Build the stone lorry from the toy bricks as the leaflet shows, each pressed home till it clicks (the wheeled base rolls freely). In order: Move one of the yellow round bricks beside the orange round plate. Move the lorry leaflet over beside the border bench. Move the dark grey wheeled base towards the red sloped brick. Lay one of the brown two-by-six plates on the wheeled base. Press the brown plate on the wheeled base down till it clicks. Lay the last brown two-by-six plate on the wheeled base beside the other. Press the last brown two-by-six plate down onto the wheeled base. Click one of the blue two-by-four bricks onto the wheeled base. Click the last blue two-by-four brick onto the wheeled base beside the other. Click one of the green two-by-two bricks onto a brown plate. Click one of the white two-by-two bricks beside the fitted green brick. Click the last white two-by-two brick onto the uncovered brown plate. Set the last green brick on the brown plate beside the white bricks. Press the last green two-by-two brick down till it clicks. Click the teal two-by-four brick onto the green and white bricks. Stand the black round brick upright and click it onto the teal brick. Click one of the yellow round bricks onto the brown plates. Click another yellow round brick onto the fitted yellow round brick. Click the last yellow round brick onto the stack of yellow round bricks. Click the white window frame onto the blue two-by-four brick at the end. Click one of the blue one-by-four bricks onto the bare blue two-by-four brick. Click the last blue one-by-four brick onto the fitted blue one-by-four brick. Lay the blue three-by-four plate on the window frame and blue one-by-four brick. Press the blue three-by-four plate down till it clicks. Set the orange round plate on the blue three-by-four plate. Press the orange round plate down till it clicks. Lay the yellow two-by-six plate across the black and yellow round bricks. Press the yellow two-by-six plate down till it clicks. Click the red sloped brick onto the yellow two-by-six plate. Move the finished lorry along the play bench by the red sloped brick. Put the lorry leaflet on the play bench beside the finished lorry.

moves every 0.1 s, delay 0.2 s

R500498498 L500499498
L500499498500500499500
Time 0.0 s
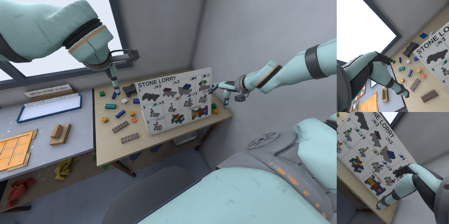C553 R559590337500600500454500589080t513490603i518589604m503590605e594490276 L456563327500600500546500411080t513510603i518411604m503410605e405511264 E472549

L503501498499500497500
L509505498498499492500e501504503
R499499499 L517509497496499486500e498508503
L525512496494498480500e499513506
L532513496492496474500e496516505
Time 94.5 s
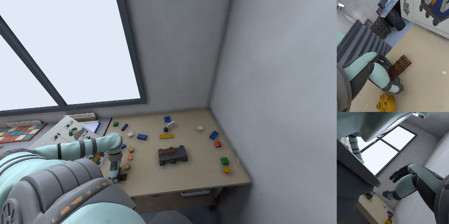C538 R545616242457550575475414543035t513516604i518563606m504564605e548607134 L425655310500600500490500600022t514485590i514436591m505463562e384575290 E540535

Lt500496500i500504500
Lt500499500i500500501
Li500502500m500500499
Lt500499499i501503499m500500497
hold
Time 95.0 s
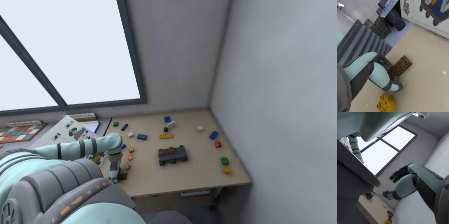C538 R545616242457550575475414543035t513516604i518563606m504564605e548607134 L425655310500600500490500600017t514481591i514440592m505463562e384575290 E540535

Lt500496499i501505498m500500497
Li500504499m500500497
hold
Lm500500497
L501497499
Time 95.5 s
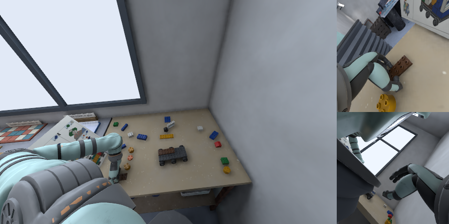C538 R545616242456550575475414543035t513516604i518563606m504564605e548607134 L425655310500600500490500600016t514481590i514441591m505463558e384574290 E540535

L501493499
L502486500m500499498
L506481502e499488505
L521481507e505495515
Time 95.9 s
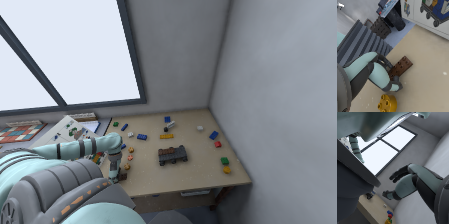C538 R545616242457550575475414543035t513516604i518563606m504564605e548607134 L425654310500600500490500600016t514481590i514441591m505463556e384573290 E540535

L537483512500499500500
L545484516
L548486518500498500500
L550488518
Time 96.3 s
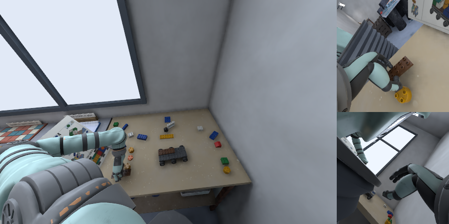C538 R545616242457550575475414543035t513516604i518563606m504564605e548608134 L434647313500600500490500599016t514481590i514441591m505462554e386571296 E540535

L550489517
L550490517500498499500e531520529
L551493517e534523527
L551495517500498499500e537522526
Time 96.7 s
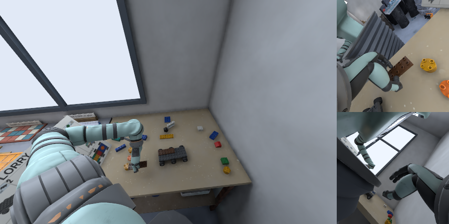C538 R545616242457550575475414543035t513516604i518563606m504564605e547607134 L455642321500600500488500599016t514481590i514441591m505462554e396575312 E540535

L550497517e539520524
L547497516e539517520
L541498513501499500500
L527502508
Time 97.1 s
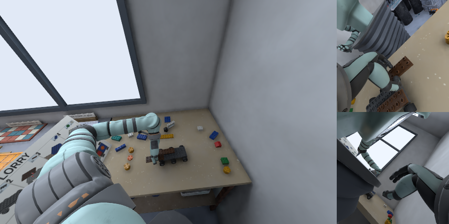C539 R545616242457550575475414543035t513516604i518563606m504564605e547607133 L477640328500600499486501599016t514481590i514441591m505462554e413584323 E540535

L512505503
L503503500500499499500
hold
hold
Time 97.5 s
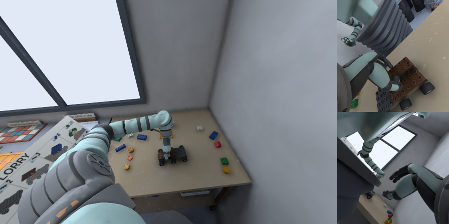C538 R545616242456550575475414543035t513516604i518563606m504564605e547608133 L489641332499600500485500599016t514481590i514441591m505462554e424589328 E540535

hold
hold
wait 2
L499498499
hold
